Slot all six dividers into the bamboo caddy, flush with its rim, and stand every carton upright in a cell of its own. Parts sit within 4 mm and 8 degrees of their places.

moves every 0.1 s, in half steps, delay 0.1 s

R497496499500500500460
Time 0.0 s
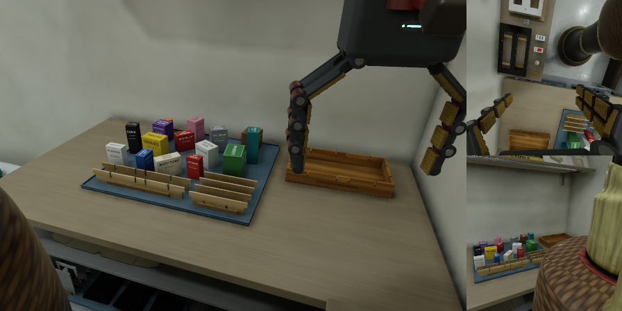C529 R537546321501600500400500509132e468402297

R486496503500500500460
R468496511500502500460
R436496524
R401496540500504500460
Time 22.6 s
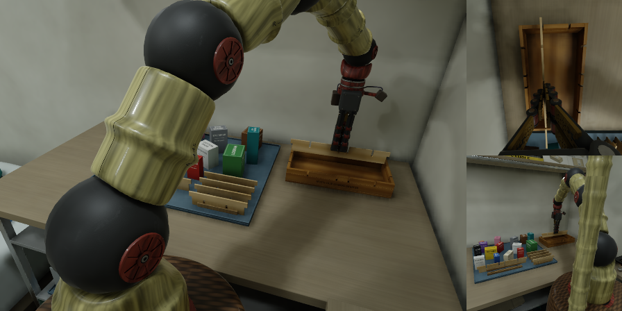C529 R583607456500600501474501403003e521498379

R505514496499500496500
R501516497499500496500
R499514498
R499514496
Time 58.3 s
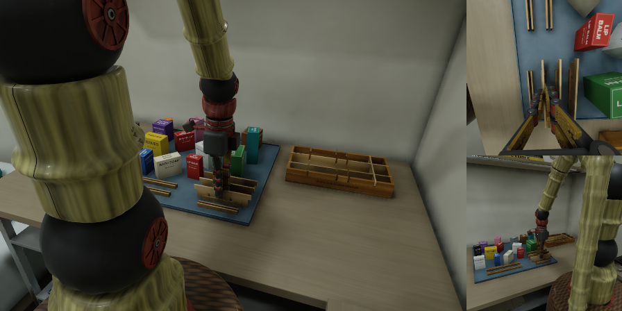C529 R493619413500600500530500595003e476468349

hold
hold
hold
R499474498
R504448499501498502500
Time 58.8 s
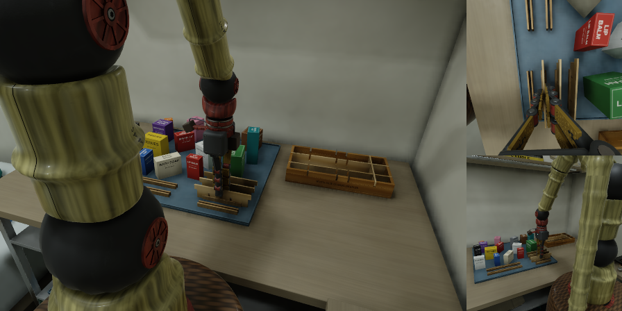C529 R493617413500600500530500595003e476467348

R521428506501490502500
R544430513500478500500
R582452529500462500500
R613480540500448500500
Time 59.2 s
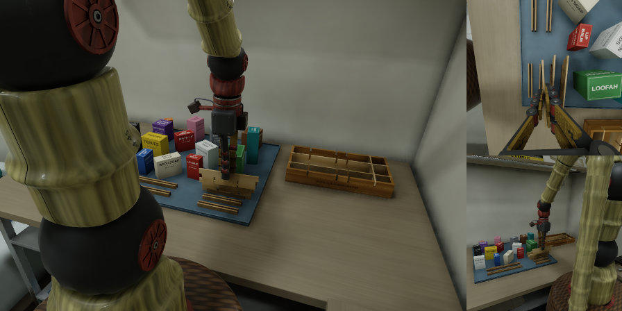C529 R502604416500600501515499599003e477464343

R631498544499438498500
R635500543499436498500
R632498542501436497500
R633496544501436497500
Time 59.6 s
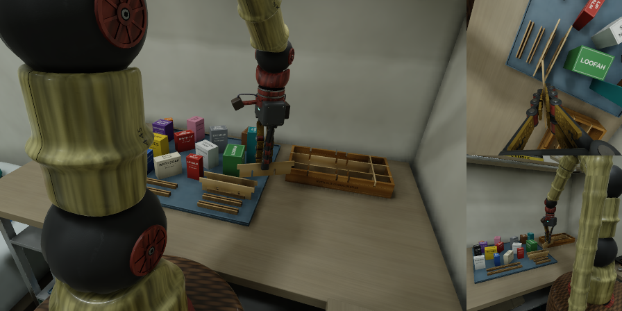C529 R529604425498600500471499596003e490469354

R633498544501436497500
R633498544501436497500
R631500545503436497500
R631498545503436497500
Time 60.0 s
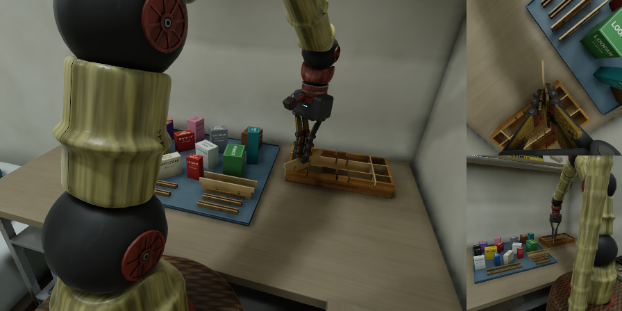C529 R557604435499600500431499572003e505478364

R629498545501436497500
R624498543501438497500
R605498536501448497500
R579498526503460497500
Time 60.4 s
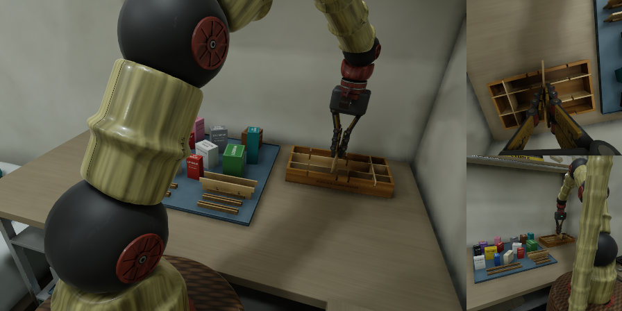C529 R585604445498600500406499534003e520491372

R543496515503476495500
R516498505
R503502501
R497510499500500500500
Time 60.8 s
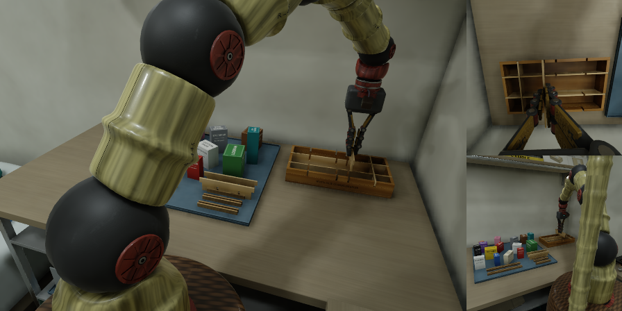C529 R589605446500600501404500527003e523495374

R497508499
hold
R497496499
hold
hold
